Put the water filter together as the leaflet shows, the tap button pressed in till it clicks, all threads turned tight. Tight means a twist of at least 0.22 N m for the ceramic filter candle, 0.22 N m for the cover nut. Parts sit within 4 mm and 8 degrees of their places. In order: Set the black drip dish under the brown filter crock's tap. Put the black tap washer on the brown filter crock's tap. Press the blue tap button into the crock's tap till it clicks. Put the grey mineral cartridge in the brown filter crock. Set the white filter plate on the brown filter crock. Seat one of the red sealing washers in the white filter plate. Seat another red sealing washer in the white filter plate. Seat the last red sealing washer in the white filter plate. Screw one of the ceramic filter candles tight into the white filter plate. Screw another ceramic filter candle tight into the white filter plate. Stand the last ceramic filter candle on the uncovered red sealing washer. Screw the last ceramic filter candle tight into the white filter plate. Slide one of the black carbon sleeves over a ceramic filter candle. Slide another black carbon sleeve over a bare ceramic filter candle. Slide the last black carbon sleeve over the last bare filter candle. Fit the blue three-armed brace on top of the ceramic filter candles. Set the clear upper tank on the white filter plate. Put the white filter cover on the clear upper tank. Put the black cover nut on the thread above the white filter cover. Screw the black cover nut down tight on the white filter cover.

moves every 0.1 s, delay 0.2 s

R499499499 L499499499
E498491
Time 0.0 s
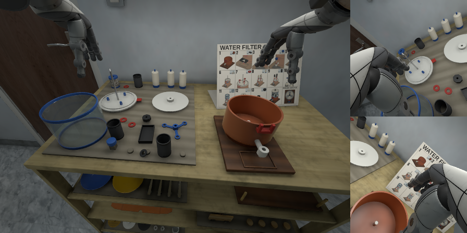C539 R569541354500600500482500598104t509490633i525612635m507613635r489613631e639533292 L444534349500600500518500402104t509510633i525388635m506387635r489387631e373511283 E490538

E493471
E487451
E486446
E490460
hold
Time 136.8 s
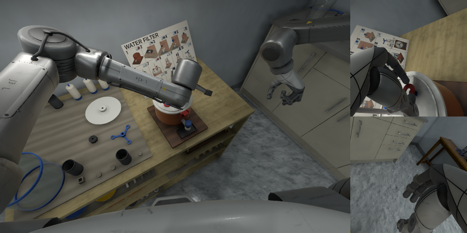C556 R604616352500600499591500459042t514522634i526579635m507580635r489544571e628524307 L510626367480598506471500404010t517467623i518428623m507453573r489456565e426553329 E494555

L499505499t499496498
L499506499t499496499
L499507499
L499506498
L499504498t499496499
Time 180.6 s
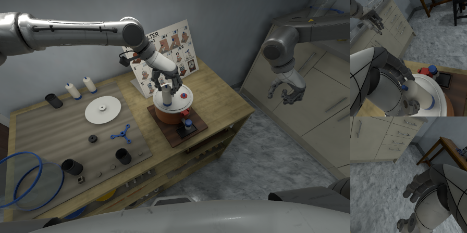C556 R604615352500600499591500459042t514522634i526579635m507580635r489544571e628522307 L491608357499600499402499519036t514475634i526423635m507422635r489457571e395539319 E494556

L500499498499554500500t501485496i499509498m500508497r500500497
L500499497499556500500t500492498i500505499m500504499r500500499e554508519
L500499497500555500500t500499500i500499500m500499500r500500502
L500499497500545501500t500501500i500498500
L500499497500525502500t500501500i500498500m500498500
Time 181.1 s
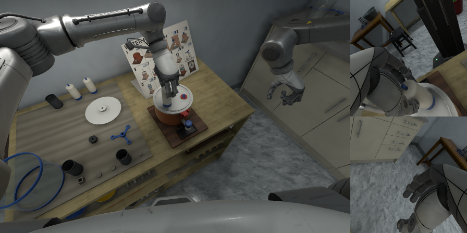C556 R604616352500600499591500459042t514522634i526579635m507580635r489544571e628523307 L491609356501600500454500589033t515474634i526424635m507424635r489457568e412546326 E494555

L499499498500499502500t500501500i500498500m500498500e506498501
L498499499500471501500t500501500i500498500m500498500e478497495
L498500499500452500500t500502500i500497500m500497500
L497500499500446500500t500503500i500498500e452496486
L498498499500445499500t500497500i500503500m500503500r500500501
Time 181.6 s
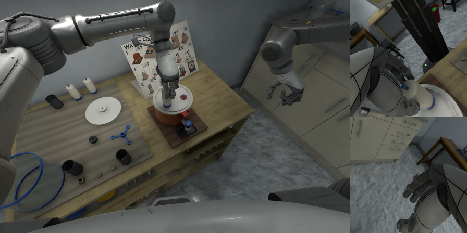C556 R604617352500600499591500459042t514522634i526579635m507580635r489544571e627523307 L491610356499600500455500589039t514476634i526421635m507421635r489457570e418547328 E494555

L499497499501445499500i500505500e456483481
L499498499501455498500m500504500
L499498498501476498500t500497500i500499500m500499500
L499499499500502499500t500498500i499501500m500501500
L499500499500529499500t501492498i499504499m500504499r500500498
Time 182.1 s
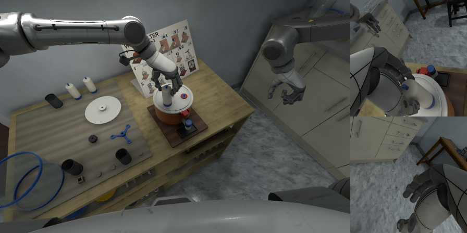C556 R604615352500600499591500459042t514522634i526579635m507580635r489544571e628522307 L491609357499600500402499519036t514475634i526423635m507423635r489457571e396539320 E494556

L500500499500548499500t501488497i499508498m500507498r500500497e536521518
L500499498500555500500t501487497i499508498r500500497
L500499498500555500500t500494499i500504499m500503499r500500499e554509519
L500499497499555501500t500500501i500500501m500500501r500500502
L500498497500544501500t500501500i500499500m500499500
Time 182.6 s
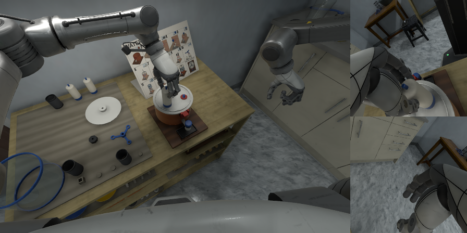C556 R604616352500600499591500459042t514522634i526579635m507580635r489544571e628523307 L491610356501600500437500577033t515472633i525423635m507424635r489457568e407546324 E494555

L499499498500523501500t500501500i500498500m500498500
Lt500501500i500498500
Lt500501500i500498500m500498500
L499499498t500503500i500497500m500497500
Li500498500
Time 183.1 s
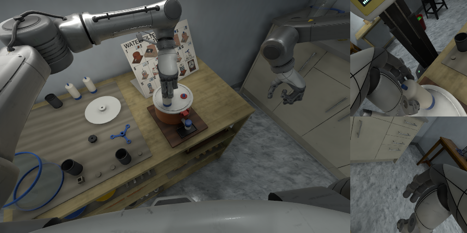C556 R604615352500600499591500459042t514522634i526579635m507580635r489544571e628522307 L490608356500600500482500598038t514475634i526421635m507421635r489457570e423547329 E494556

Lt500503500i500499500
Lr500500501
L498499498t500502500
L498499497500490500500
L499499498500472500500
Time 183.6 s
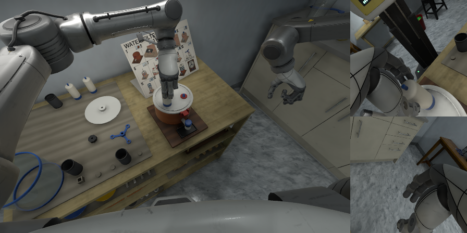C556 R604615352500600499591500459042t514522634i526579635m507580635r489544571e628522307 L491608356500600500482500598044t514479634i526419635m507419635r489457571e423547329 E494556

L499499499500459500500e464500491
L498499498500455499500
L498499498500455499500e458494487
L499499498501455499500
L500498498501464498500t501497500i500503500m500503500
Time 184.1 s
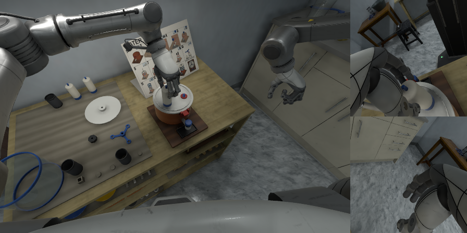C556 R604615352500600499591500459042t514522634i526579635m507580635r489544571e628522307 L491609356499600500429499570045t514479634i526419635m507419635r489457571e409546326 E494556

L500498498500482498500t501493500i500507500m500507500
Lt502490500i500510500m500510500
L499500500t500499500i500501500m500501500
L499500499500509499500t500493499i499500500m500501499r500500499e508503504
L499500499500522500500t501483495i499505498m500505497r500500497
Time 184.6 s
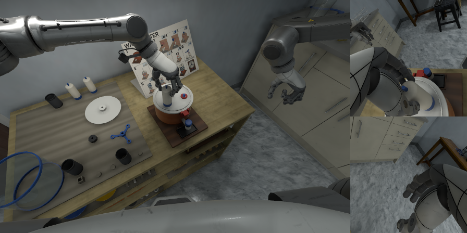C556 R604615352500600499591500459042t514522634i526579635m507580635r489544571e628522307 L491608356500600499406500535034t514476634i526426636m507425636r489457571e397542321 E494556

L500499499500531500500t502475493i499511497m500511496
L500499499500534500500t502477493r500500497
L500499498500534500500t502475493i499513497m500513496r500500497e533507512
L500499498500534500500t502475493r500500497
L500499498500535501500t502475493r500500497e536502510
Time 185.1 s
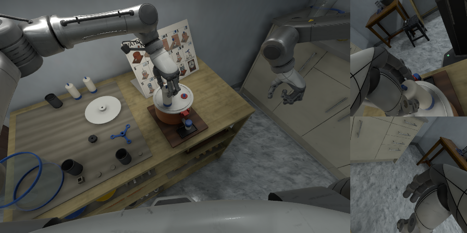C556 R604615352500600499591500459042t514522634i526579635m507580635r489544571e628522307 L491609356500600500433501574032t515473633i525425635m507424635r489457568e406546324 E494555

L500499498500536501500t502475492r500499497
L501499498500528501500t502475492r500499497
L502500498500514500500t501476492i498509497m500514495r500499497
Lt501476493
Lt501476493i498510497r500499498
